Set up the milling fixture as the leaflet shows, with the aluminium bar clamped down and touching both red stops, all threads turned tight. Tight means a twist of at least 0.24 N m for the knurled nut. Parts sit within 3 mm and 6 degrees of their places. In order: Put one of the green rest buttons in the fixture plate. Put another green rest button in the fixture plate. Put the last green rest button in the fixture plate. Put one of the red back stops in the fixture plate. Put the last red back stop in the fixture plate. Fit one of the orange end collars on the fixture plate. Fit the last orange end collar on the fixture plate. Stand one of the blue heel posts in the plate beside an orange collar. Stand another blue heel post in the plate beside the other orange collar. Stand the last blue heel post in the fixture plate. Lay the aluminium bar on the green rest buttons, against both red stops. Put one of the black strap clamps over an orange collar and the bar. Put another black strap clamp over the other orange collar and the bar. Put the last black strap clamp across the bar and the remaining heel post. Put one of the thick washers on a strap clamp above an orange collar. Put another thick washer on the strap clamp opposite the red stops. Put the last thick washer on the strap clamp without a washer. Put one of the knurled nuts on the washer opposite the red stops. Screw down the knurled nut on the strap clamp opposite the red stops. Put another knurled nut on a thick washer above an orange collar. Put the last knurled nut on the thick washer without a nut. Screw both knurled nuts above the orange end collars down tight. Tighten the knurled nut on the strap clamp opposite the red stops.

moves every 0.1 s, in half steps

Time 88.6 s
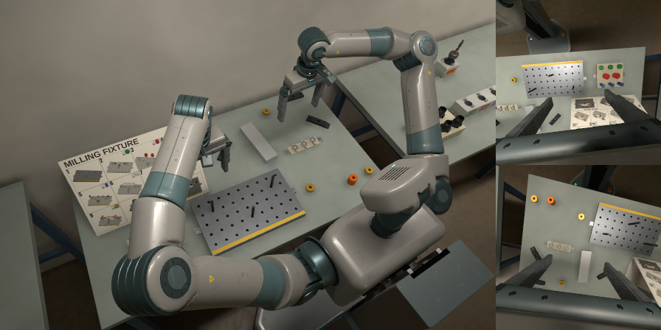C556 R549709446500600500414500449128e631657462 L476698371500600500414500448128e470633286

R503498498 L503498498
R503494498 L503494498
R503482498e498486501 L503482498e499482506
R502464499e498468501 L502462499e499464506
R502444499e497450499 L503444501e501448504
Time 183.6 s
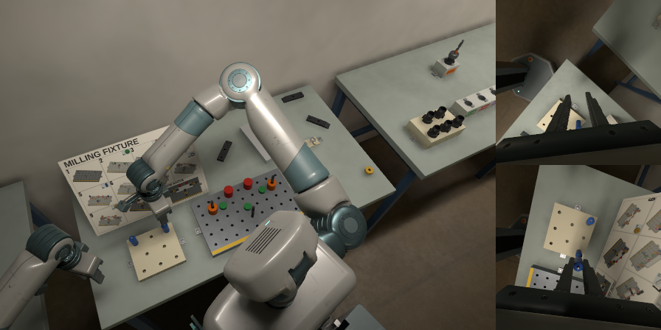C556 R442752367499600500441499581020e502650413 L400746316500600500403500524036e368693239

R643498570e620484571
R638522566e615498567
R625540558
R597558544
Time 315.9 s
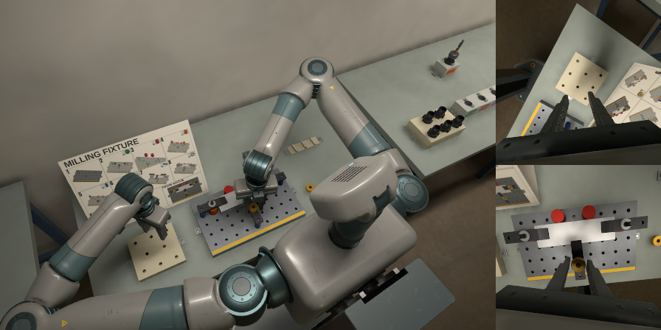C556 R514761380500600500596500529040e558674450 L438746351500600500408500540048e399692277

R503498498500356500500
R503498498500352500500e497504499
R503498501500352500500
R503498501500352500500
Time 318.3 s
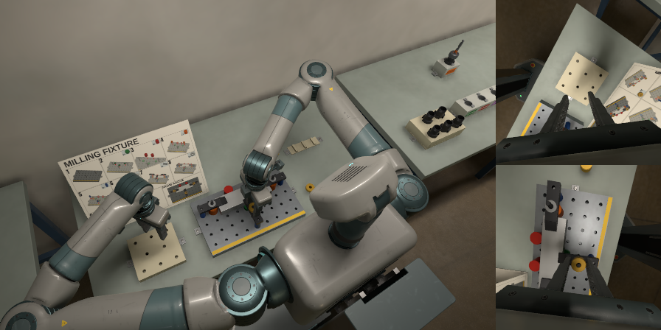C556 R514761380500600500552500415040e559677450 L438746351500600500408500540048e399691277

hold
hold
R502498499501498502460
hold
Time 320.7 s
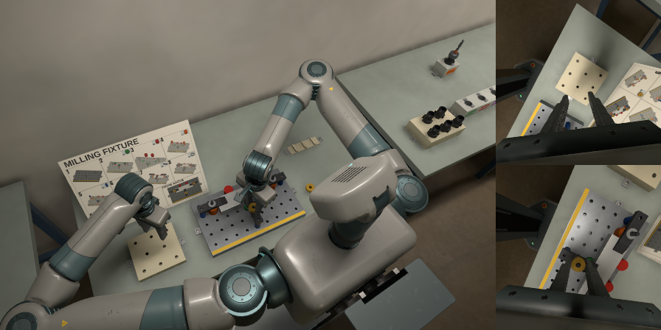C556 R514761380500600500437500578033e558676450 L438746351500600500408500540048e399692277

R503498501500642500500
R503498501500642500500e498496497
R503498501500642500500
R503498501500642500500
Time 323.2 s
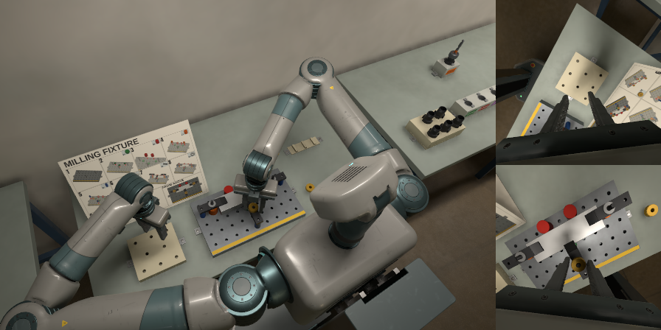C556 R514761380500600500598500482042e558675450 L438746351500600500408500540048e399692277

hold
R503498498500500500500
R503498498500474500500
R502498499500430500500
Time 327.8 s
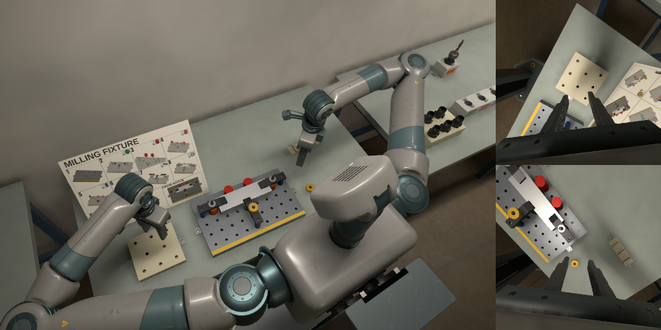C556 R559741422499600500529500596046e632673459 L438746351500600500408500540048e399692276

R652500569502404499500e696542434
R656500557501404497500e685542420
R655498545501406497500e676540406
R659498536501406497500e672538390
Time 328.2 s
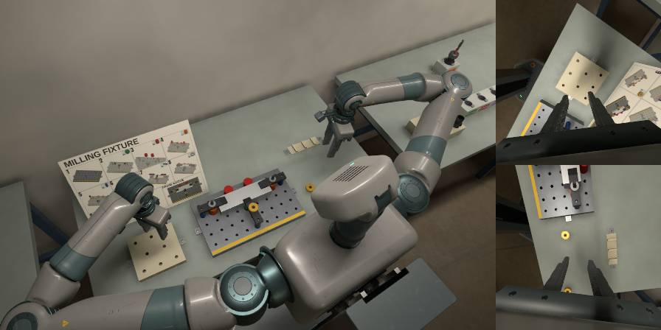C556 R584741432499600500476500597046e664680446 L438746351500600500408500540048e399692276

R662500526502408499500
R664508518502410499500
R664518511502414499500
R658540505501420497500
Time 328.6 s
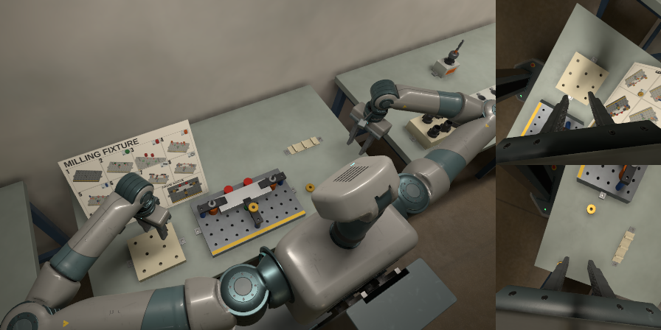C556 R610743435499600500432499573046e691687423 L438746351500600500408500540048e399692277

R645566501501428497500
R620596499501436497500
R593618498502446499500e552518395 Le501500502
R561618498502462499500
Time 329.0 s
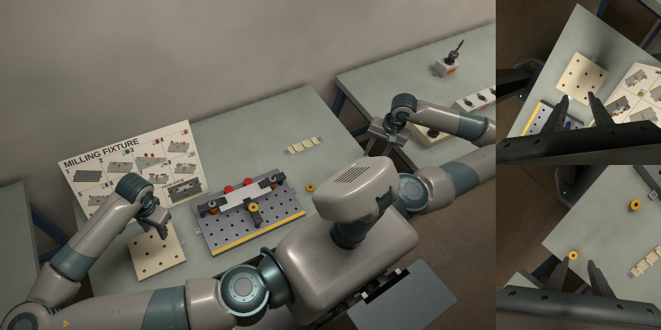C556 R629759435499600499411500545046e705692400 L438746351500600500408500540048e399692277

R535606498
R516580499
R506556498
R503532498
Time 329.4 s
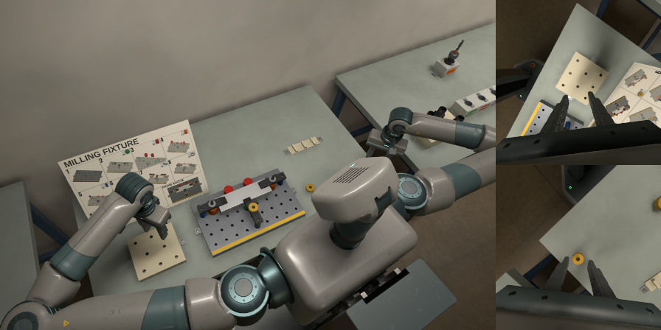C556 R632772435500600500408500540046e707692396 L438746351500600500408500540048e399692277

R501516497
hold
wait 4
R499500498
hold
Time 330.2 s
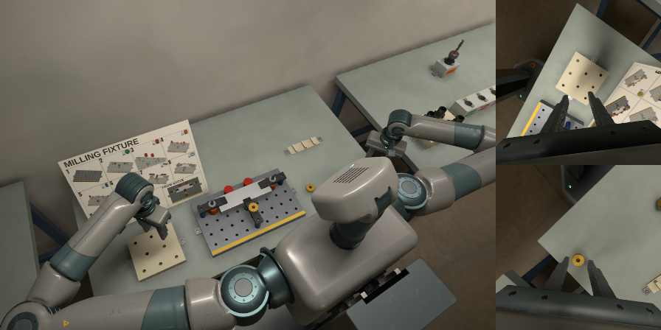C556 R632773435500600500408500540046e707692396 L438746351500600500408500540048e399692277

R498500497
R499498498
hold
hold
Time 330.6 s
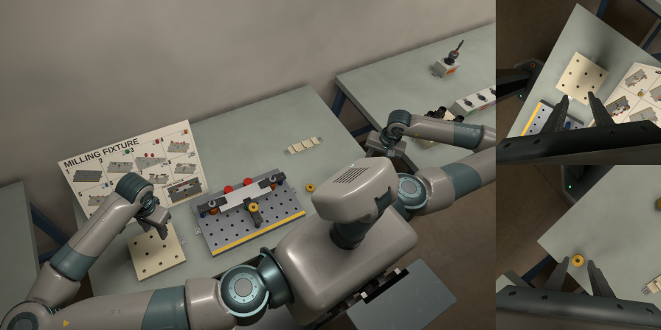C556 R632773435500600500408500540046e707692397 L438746351500600500408500540048e399692277

R502514499
R502530499
R502544499
R502544499
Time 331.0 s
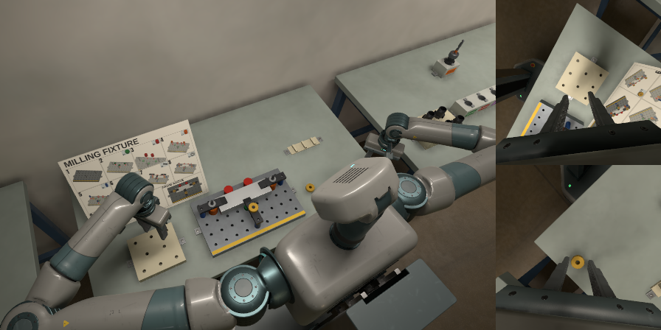C556 R632778435500600500408500540046e706692398 L438746351500600500408500540048e399692277

R502532499
R499520498
hold
R501502497
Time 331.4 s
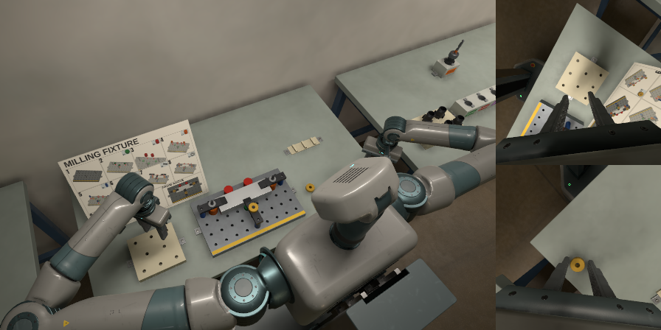C556 R632782435500600500408500540046e706692399 L438746351500600500408500540048e399692277

hold
R502498499500498500460
R501498497500498500460
R499498498500500500467
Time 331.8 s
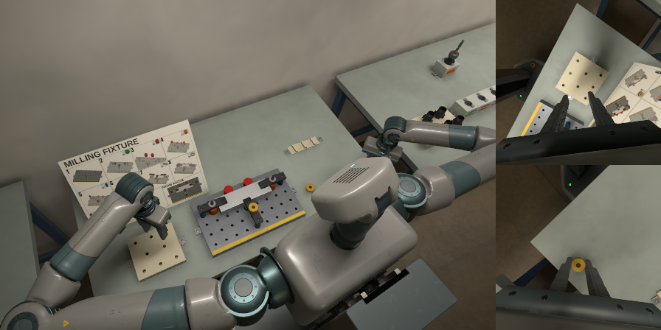C556 R632782435500600500408500540033e706692399 L438746351500600500408500540048e399692277

hold
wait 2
R502484499
R501466497500498500500
R494432499500492500500e502506489
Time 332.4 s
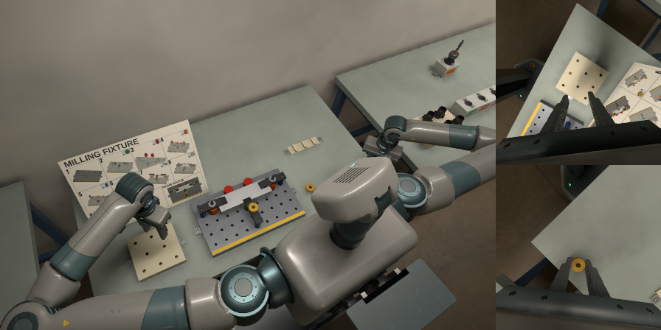C556 R632780435500600500408500540033e706692398 L438746351500600500408500540048e399692277

R486400500500484500500e502510496
R465374502500466500500
R443366502500450500500
R410378502499434498500
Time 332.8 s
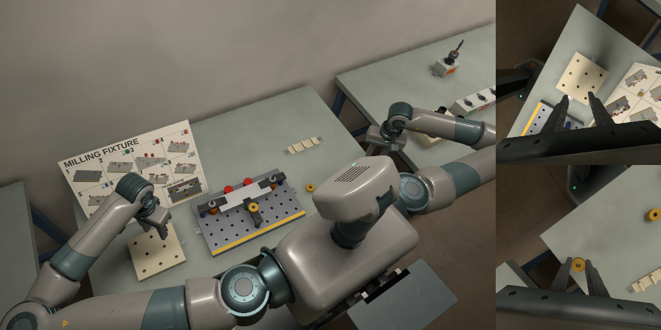C556 R628762435499600500403499526033e705692400 L439746351500600500408500540048e399691277

R383400501499422498500
R360430500499412498500
R348456496500406500500
R341478489500402500500
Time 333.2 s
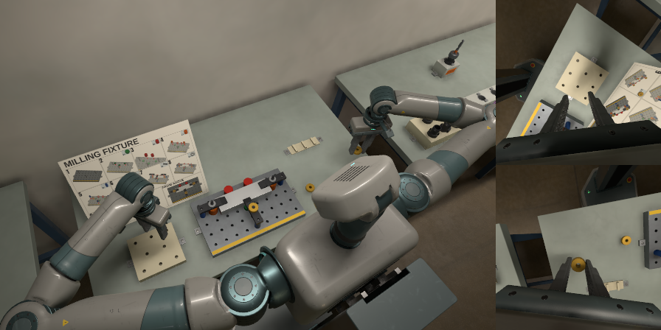C556 R607749436501600500402501480033e690688424 L438746351500600500408500540048e399691277

R339490483499400503500e345470642
R338496474499398503500e330472631
R340498465499398503500e324472615
R342498454499402503500
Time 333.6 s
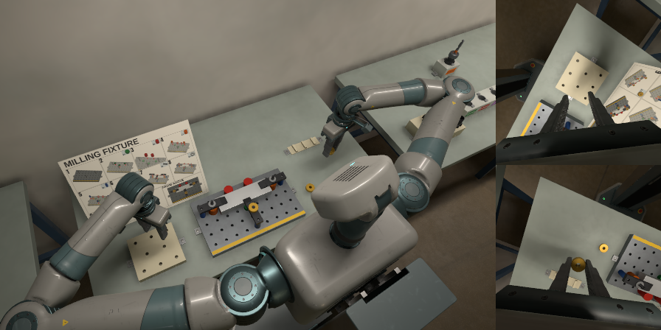C556 R584748434501600500424501435033e664683447 L438746351500600500408500540048e399691277

R346498447500406500500
R348498438500412500500
R351500432499418503500e302492553
R356502425499428503500e308492537
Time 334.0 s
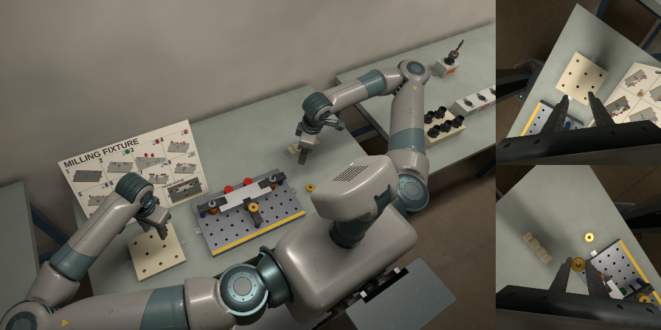C556 R556748424501600500473501404033e631681460 L438746351500600500408500540048e399691277

R365504424499440503500e317496521
R388510433499460503500e341504508
R411514446499478503500e377510500
R446522466e427516498
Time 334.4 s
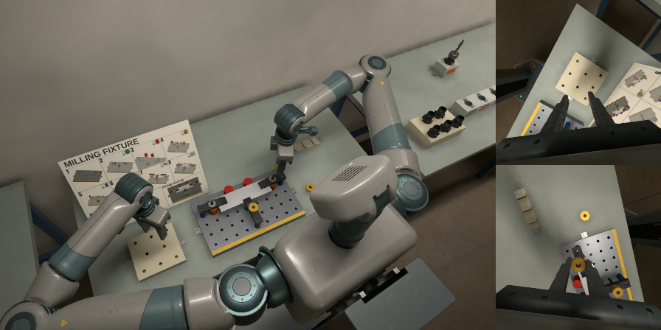C556 R535750413501600500500500400033e604680463 L438746351500600500408500540048e399691276

R476524482e466518499
R496520493
R502512499
R503504501500500500500
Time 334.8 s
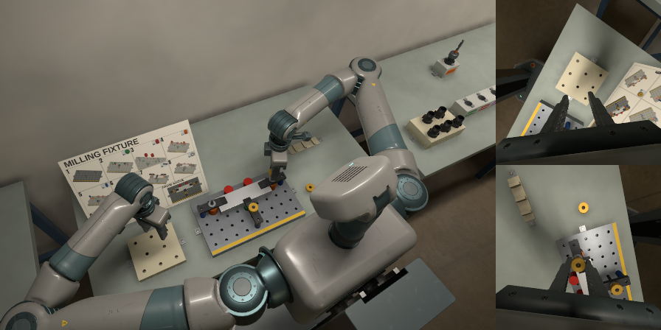C556 R532753411500600500501500400033e599683462 L438746351500600500408500540048e399691277

hold
R502500499
hold
hold
